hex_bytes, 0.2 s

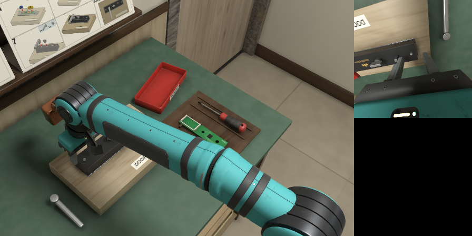R -198 868 608, -8 99 6, -63 0 -77, 50. Base. Camera 992, 6 75 66, 100 -8 0

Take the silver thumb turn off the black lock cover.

7E05C97577FE86E7FC8B0800800800
